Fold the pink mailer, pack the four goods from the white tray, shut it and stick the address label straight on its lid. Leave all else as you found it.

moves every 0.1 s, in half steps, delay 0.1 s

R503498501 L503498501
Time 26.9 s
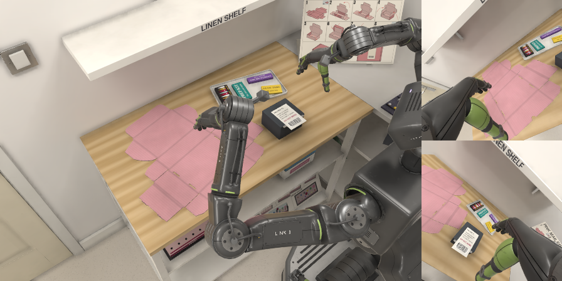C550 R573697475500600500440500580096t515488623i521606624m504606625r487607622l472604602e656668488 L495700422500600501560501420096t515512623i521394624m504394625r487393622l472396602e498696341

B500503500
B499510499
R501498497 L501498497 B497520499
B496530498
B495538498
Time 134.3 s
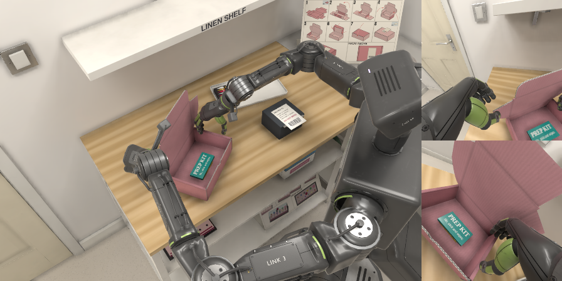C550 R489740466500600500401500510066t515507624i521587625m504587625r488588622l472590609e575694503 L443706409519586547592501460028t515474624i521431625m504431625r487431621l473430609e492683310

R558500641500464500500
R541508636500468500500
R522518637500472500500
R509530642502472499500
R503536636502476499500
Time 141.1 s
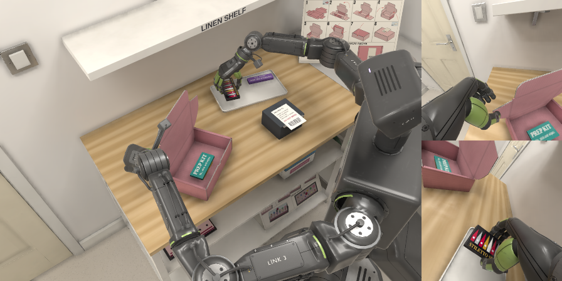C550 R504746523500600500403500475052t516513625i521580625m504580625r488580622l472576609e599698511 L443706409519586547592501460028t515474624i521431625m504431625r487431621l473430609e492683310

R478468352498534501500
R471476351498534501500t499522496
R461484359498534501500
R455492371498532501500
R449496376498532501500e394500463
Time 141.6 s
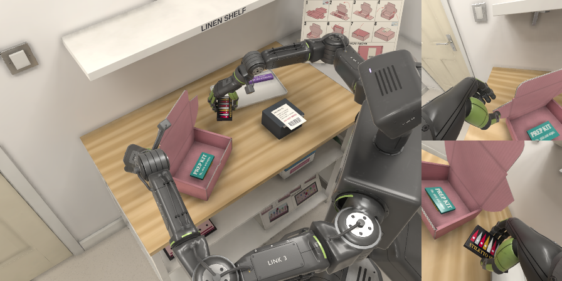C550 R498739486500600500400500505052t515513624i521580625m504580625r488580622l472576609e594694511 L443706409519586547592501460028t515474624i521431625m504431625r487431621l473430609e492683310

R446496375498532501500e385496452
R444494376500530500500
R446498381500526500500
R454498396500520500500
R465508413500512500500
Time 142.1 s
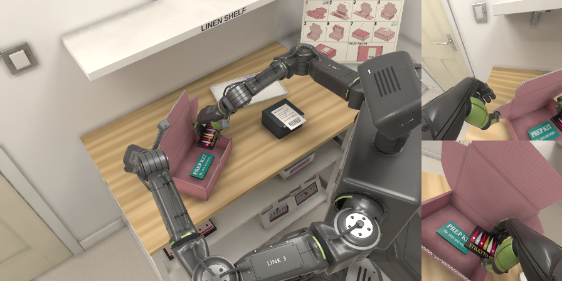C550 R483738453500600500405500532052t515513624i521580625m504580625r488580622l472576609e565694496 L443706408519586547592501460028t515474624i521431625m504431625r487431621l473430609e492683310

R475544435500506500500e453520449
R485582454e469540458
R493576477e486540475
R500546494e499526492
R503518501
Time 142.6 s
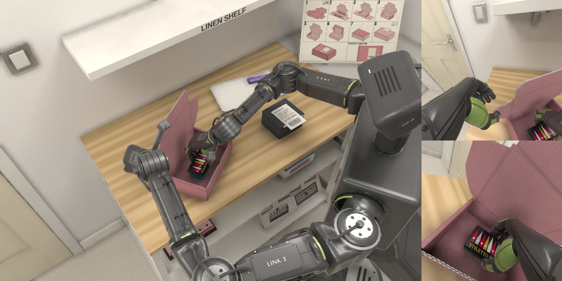C550 R476752437500600500408500538052t515513624i521580625m504580625r488580622l472576609e553701484 L443706408519586547592501460028t515474624i521431625m504431625r487431621l473430609e492683310

hold
hold
hold
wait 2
R503498503
hold
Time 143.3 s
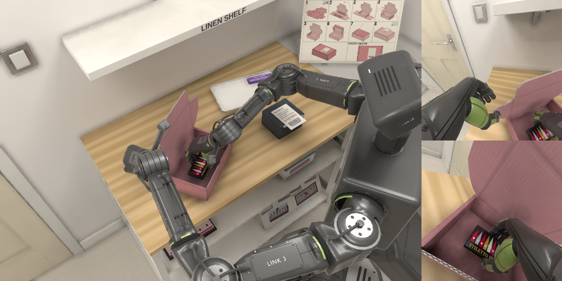C550 R476754437500600500407500538052t515513624i521580625m504580625r488580622l472576609e554702483 L443706408519586547592501460028t515474624i521431625m504431625r487431621l473430609e492683310

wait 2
Rt500511499i500494500m500497500r500498500
Rt499500500i500499500m500499500r500499500
Rt500498500i500502500m500502500r500502500l500502500
Rt500496500i500504500m500504500r500505500l500505500
Rt500495500i500507500m500508500r500508500l500512500
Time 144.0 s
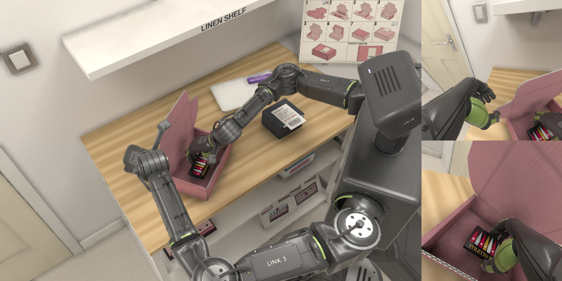C550 R476754437500600500407500538057t514510624i521581626m504581626r488581622l472577609e554702484 L443706408519586547592501460028t515474624i521431625m504431625r487431621l473430609e492683310

Rt500495500i500506500m500506500l501509500
Rt500497500i500503500m500503500
Rt501500500r500501500l500502500
hold
Rl499502500
R503466501
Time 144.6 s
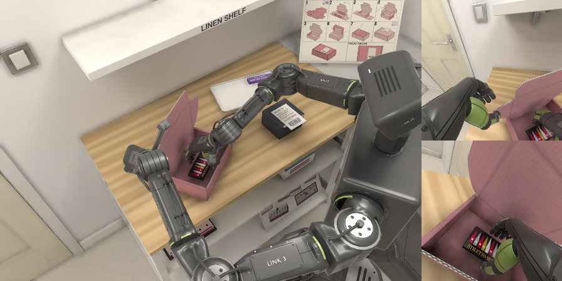C550 R476754437500600500407500538067t515506624i521587626m504588626r487588622l473589609e554702484 L443706408519586547592501460028t515474624i521431625m504431625r487431621l473430609e492683310

R501410502
R508400514501506502500t500512500i500489500m500488500r500488500l500490500
R521442533500516500500l500490500e512468519
R540484566500530500500t500511500i500489500m500488500r500488500l500491499e531486535
R559496604500544500500t500503500l500498499e552494553
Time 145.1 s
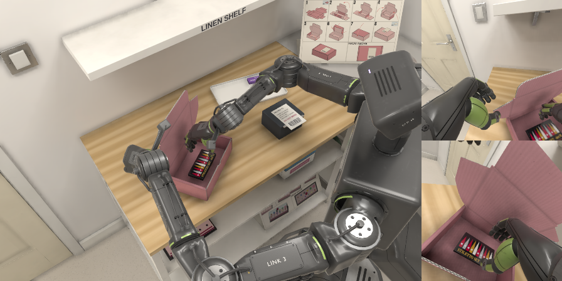C550 R478739440499600500410499543050t515514625i521579626m504579626r487579622l473581610e554695486 L443706408519586547592501460028t515474624i521431625m504431625r487431621l473430609e492683310

R573496631500554500500t500502500i500495500m500496500r500496500l500496500
R581496647499556498500t500503500
R584500648499552498500t500501500e592500561
R579500639499542498500t500508499i500495499m500498499e590496551
R575502634502534499500t500502500i499500500m500500499e592494544
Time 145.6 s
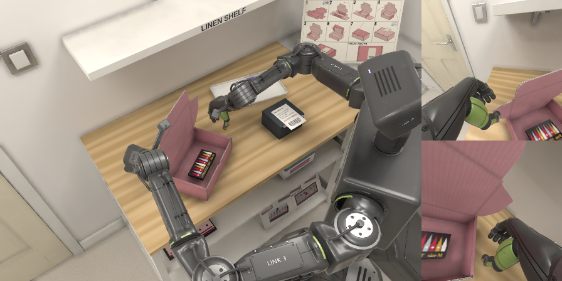C550 R496738474499600499438500578038t515520625i521572626m504572626r488573622l473575609e574694502 L443706409519586547592501460028t515474624i521431625m504431625r487431621l473430609e492683310

R574504632502526499500i500501500
R575506634501522497500m500501500
R573510637500522500500
R573514637500520500500e589496515
R573518635502518499500e578494509
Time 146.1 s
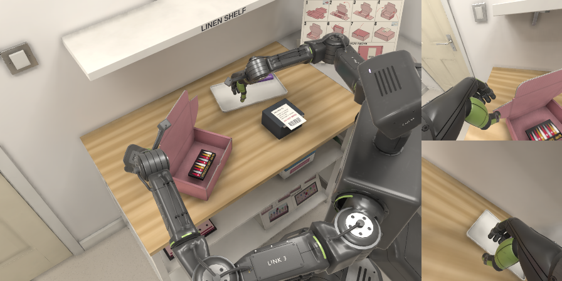C550 R515740511499600499460500592035t515522625i521572626m504572625r488573622l473575609e600694512 L443706409519586547592501460028t515474624i521431625m504431625r487431621l473430609e492683310

R570520627502516499500e568498504
R564524619502514499500e554502501
R557524605500512500500e540500500
R547526589500508500500e525500499
R535534570503506501500
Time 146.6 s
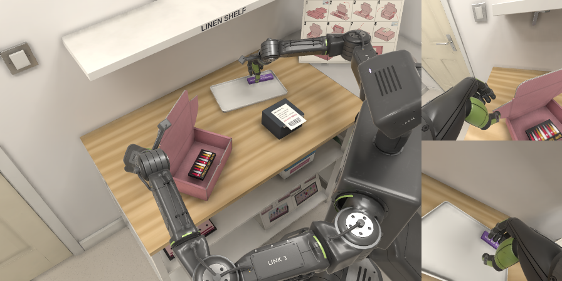C550 R532747544500600499473501596035t515522625i521572626m504572625r488573622l473575609e617693513 L443706409519586547592501460028t515474624i521431625m504431625r487431621l473430609e492683310

R526548550
R516544530
R507520512
hold
hold
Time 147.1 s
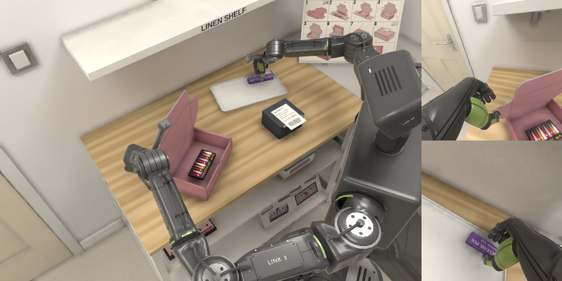C550 R538757557499600500475500597035t515522625i521572626m504572625r488573622l473575609e618695513 L443706409519586547592501460028t515474624i521431625m504431625r487431621l473430609e492683310

hold
hold
R501498497
R500498496
R500496494
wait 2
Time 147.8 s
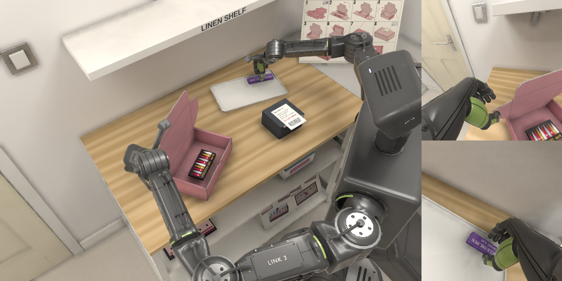C550 R538757557499600500476500597035t515522625i521572626m504572625r488573622l473575609e619695513 L443706409519586547592501460028t515474624i521431625m504431625r487431621l473430609e492683310

hold
R497504499
R496510500500502500500
R497518499
R501520497
R501512497
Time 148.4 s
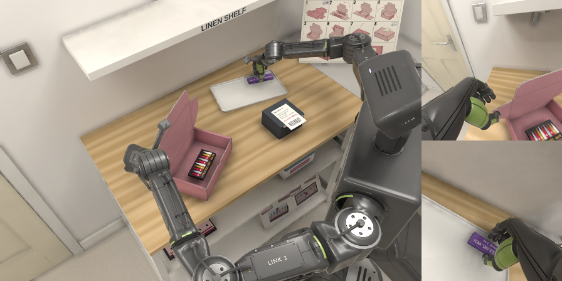C550 R537759557499600500477500597035t515522625i521572626m504572625r488573622l473575609e617696513 L443706409519586547592501460028t515474624i521431625m504431625r487431621l473430609e492683310

hold
hold
Rt500506500i500494500m500496501r500494500l500496500
hold
Ri500494500m500495500r500494500l500495500
Rt499500500i500499500m500494500l500495500
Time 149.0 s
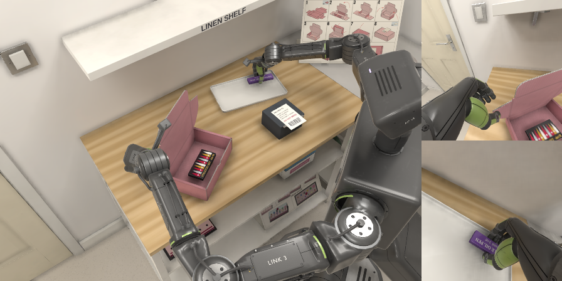C550 R537761557499600500476500597029t515525625i521568626m504569626r487569622l473572609e617697513 L443706409519586547592501460028t515474624i521431625m504431625r487431621l473430609e492683310

Rm500494500r500500499l500495500
Rt500505499i500496499m500499499r500499499l500493500
Rt501515496i499492498m500499498r500498499
Rt502523494i499489497m500497498r500498500
Rt502524493i499488497m500495498
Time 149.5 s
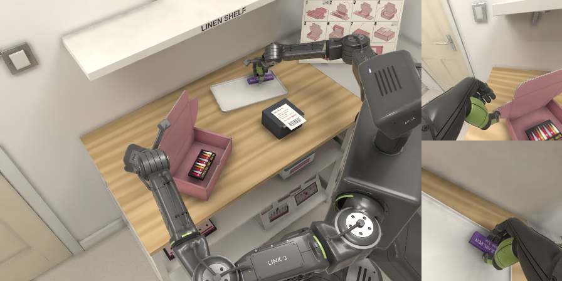C550 R537761557499600500476500597027t515525625i521566626m504567625r487566621l473564609e617697513 L443706409519586547592501460028t515474624i521431625m504431625r487431621l473430609e492683310

Rm500494498r500498500
Rt501521493i500487496r500497499
R501498497i500486496
Rr501496499
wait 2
R500456496
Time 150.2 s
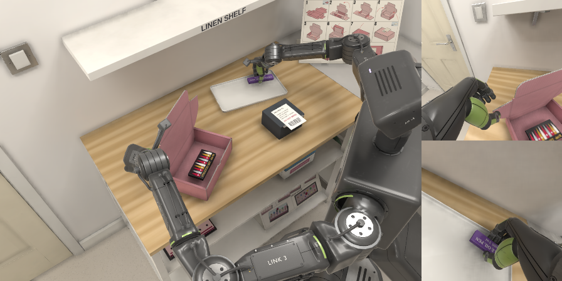C550 R537761557499600500477500597025t516527624i521567626m504567625r488566621l473563609e617697513 L443706409519586547592501460028t515474624i521431625m504431625r487431621l473430609e492683310

R497420493500498500500
R488422475500494500500
R477448451500492500500
R463464424500488500500
R450468403500482500500e473492502
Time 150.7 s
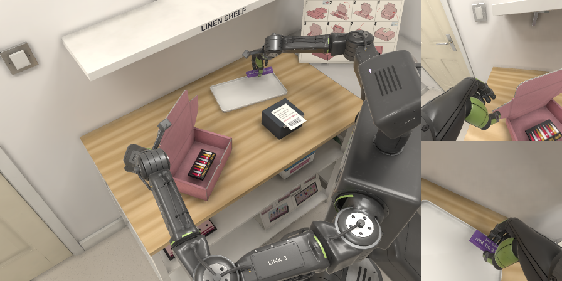C550 R535747551499600500473500596025t516527624i521567626m504567625r488566621l473563609e618693513 L443706409519586547592501460028t515474624i521431625m504431625r487431621l473430609e492683310

R443472383499478498500e462490502
R435474369500474500500
R430480360500472500500
R428482356498472501500
R427486354498470501500e409502485
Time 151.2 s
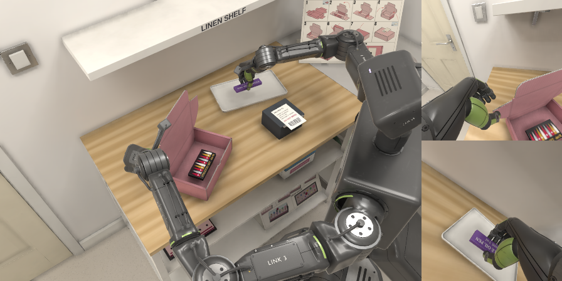C550 R519741520499600501454499589024t516527624i521567626m504567625r488566621l473563609e607693513 L443706409519586547592501460028t515474624i521431625m504431625r487431621l473430609e492683310

R428490356498470501500e404502479
R432492365500470500500t500520494m501494498r500497499e404504472
R435496373500470500500e409504468
R437496379500468500500e414500464
R436496381498462501500
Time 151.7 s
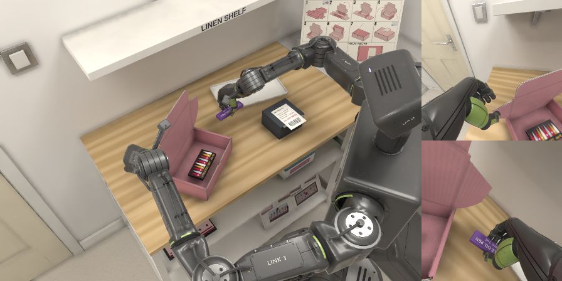C550 R500739483500600501431499572025t516527624i521567626m504567625r488566621l473563609e583694507 L443707409519586547592501460028t515474624i521431625m504431625r487431621l473430609e492683310

R434496384498460501500
R434498384498460501500
R441498390500466500500e427502444
R448502398501472502500e436500445
R459528415499484503500e448516447
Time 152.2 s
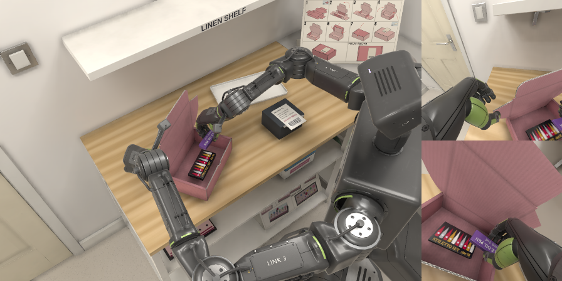C550 R483739451500600500411500545025t516527624i521567626m504567625r488566621l473563609e562695494 L443706408519586547592501460028t515474624i521431625m504431625r487431621l473430609e492683310

R473556435e461530453
R486558464
R498542490
R503520501
hold
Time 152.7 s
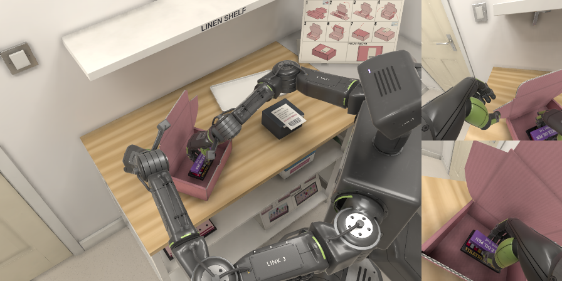C550 R476750437500600500408500538025t516527624i521567626m504567625r488566621l473563609e553700484 L443706408519586547592501460028t515474624i521431625m504431625r487431621l473430609e492683310

hold
hold
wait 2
R505498502
R506500504
hold
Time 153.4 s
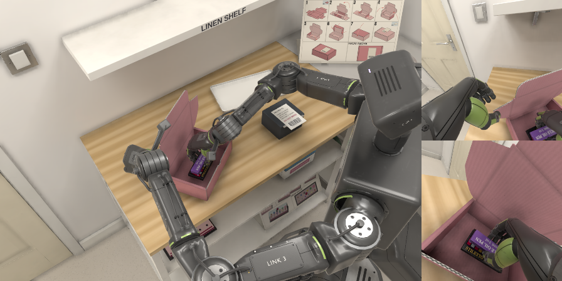C550 R476750437500600500408500538025t516527624i521567626m504567625r488566621l473563609e554701484 L443706408519586547592501460028t515474624i521431625m504431625r487431621l473430609e492683310

hold
hold
Rt499511497i500492498m500497499r500498499
Rt500501500i500499500m500499500r500499500
Rt500498500i500502500m500502500r500502500l500502500
Rt500497500i500504500m500504500r500504500l500505500
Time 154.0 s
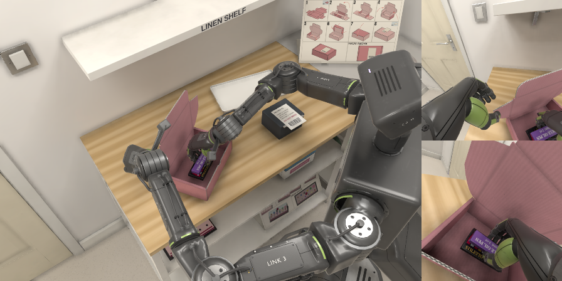C550 R476751437500600500408500538027t516525625i522567626m504567625r488566621l473563609e554701484 L443706408519586547592501460028t515474624i521431625m504431625r487431621l473430609e492683310

Rt500495500i500507500m500507500r500506500l500512500
Rr500506500l500510500
Rt500497500i500503500m500502500l500508500
Rl500503500
Rt499500500i499499500
hold
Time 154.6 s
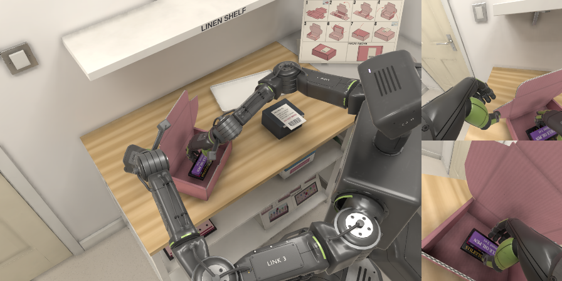C550 R476751437500600500408500538038t516520625i522574626m504573625r488574621l473575609e554701484 L443706408519586547592501460028t515474624i521431625m504431625r487431621l473430609e492683310

R503474501t500503500i500497500r500495500l500495500
R501424502t501510498i500494499m500498499
R509386518494500502500t500503499i500497499m500499499
R523380549486500508500t500510498i500494498m500497499e540452549
R538392588473500513500t499499500i500499500m500501500e582466580
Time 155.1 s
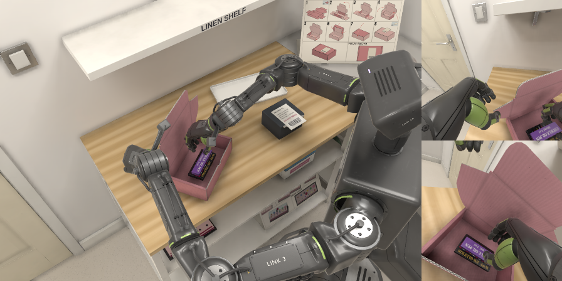C550 R477734440498600497408500538029t516526623i521569625m504571625r488569621l473571609e554695486 L443706408519586547592501460028t515474624i521431625m504431625r487431621l473430609e492683310

R551398624461500517500t500507499i500496500m500499500e622484597
R560410640456500519500t501512497i500493499m500497500
R561422637454500520500t500498501i500501501m500501501
R548442614461500517500t500493502i500504501m500498501
R524462579476500511500
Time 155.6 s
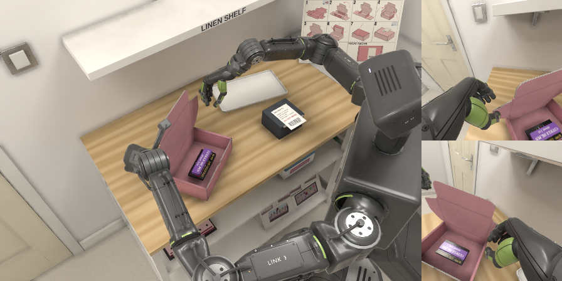C550 R490710471483591462408499539019t516533623i521564625m504570625r488569621l473571609e586692508 L443706409519586547592502460028t515474624i521431625m504431625r487431621l473430609e492683310

R476482550488500507500
R412494540t500498500
R396500531e409488468
R439500515e443486479
R486498503e483494494
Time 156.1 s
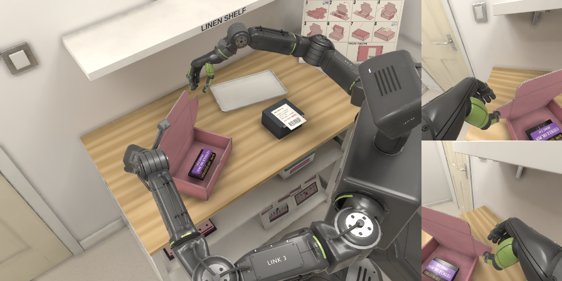C550 R476706483480586454407499538028t515526624i521568626m504568625r488569621l473571609e582692507 L443707409519586547592501460028t515474624i521431625m504431625r487431621l473430609e492683310

Re497504499
hold
hold
R491520488 L504522511
R486542475 L513544523
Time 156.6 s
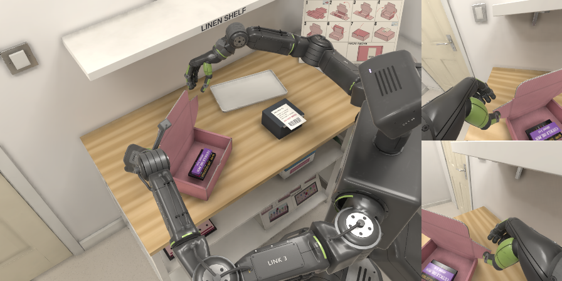C550 R476706483479586454408498538028t515525624i521568626m504568625r488569621l473571609e581692506 L443706409519586547592502460028t515474624i521431625m504431625r487431621l473430609e492683310

R486554469501500497500 L517554528500498500500
R489548472t500504500i500494500m500495500r500496500l500495500 L516548526t500495500i500505500m500505500r500504500l500505500
R495528481 L512528515
Rt500504500i500494500m500495500r500496500l500495500 Li500505500r500504500l500505500
R502498499t500504500i500494500m500495500r500496500l500494500 Lt500496500i500505500m500505500r500504500l500505500
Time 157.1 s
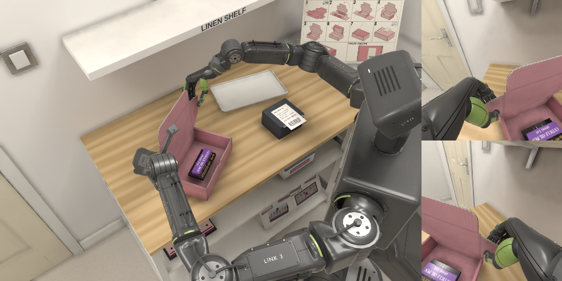C550 R472718477480587455408499538020t515529624i521563626m504564625r488565621l473566610e578697504 L446718415519586547592501461020t515470624i521436625m504436625r487435621l473434609e491688312

Ri500494500m500495500r500496500 Li500505500m500505500r500504500l500505500
Rt500503500i500494500m500495500r500496500l500494500 Lt500497500i500505500m500505500r500504500l500505500
Rt500504500i500494499m500494499r500495500l500494500 Lt500496500i500505500m500505500r500504500l500505500
Ri500494500m500495500r500496500l500494500 Li500505500m500505500r500504500l500505500
Rt499504500i500495500m500495500r500495500l500494500 Lt499496500i500506500m500505500r500504500l500505500
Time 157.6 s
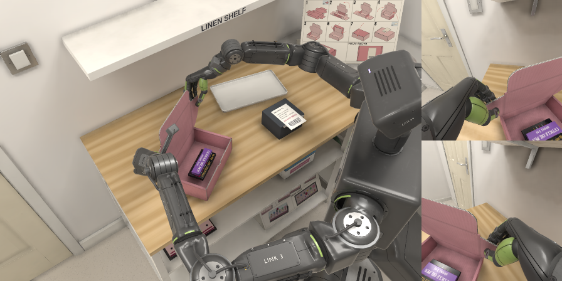C550 R472718477480587455408499538007t516533624i521555625m504556625r488559621l473558610e578697504 L446718415518586547592501461008t516466624i521442626m504442625r487440621l473441609e491688312

Rt499504500m500495500r500495500 Lt499496500i500506500m500505500r500504500l500505500
Rt500504500r500495500 Lt500496500m500505500r500504500
Rt500503499i500496498m500499499r500491500l500495500 Lt500495500i500502500m500502500r500505500
Rt501511496i499492497m500498498r500493500 Lt501493498i499505498m501502499r500508500l500505500
Rt502518492i499488495m500496497r500495499 Lt502485494i499509496m501504497r500507500
